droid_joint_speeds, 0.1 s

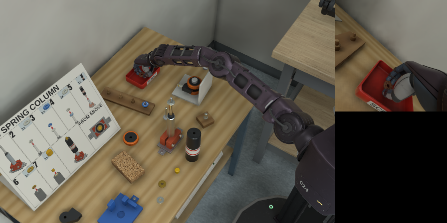R joints 38 93 -83 38 116 -26 19, 219 -803 20, 2 -7 -100, 31 -95 7, 18, tips 14 23 104, 20 54 105, 5 54 105, -8 36 47, -19 35 42. Torso joints 542. Base. Camera 752 194 1283, -33 -50 -80, -83 55 0

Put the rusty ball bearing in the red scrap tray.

[0.00, 0.00, 0.00, -0.01, 0.00, 0.00, -0.01, 0.96, 0.000, 0.000, 0.000, 0.000, 0.000, 0.000, 0.000, 0.000, 0.000, 0.000, 0.000, 0.000, 0.000, 0.000, 0.000, 0.000, 0.000, 0.000, 0.00]
